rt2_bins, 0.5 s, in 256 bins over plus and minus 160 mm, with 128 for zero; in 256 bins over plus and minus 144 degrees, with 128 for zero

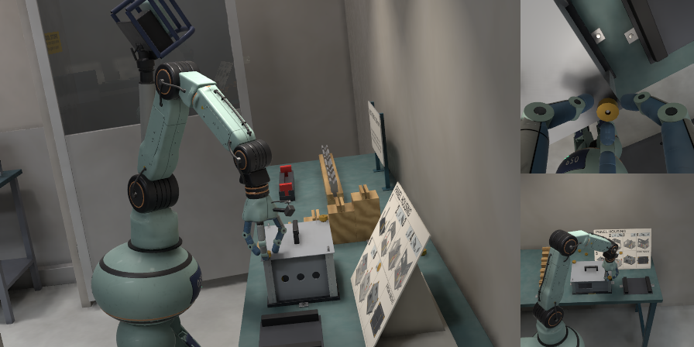R 314 -324 1012, 0 0 -100, -87 -48 0, 35, tips 0 -26 147, 22 13 147, -21 13 146. Base. Camera 454 -1988 1636, -7 97 -24, 99 4 -13

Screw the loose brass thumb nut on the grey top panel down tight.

0 128 128 128 128 128 181 191 128 128 128 128 128 128 128 128 128 128 128 128
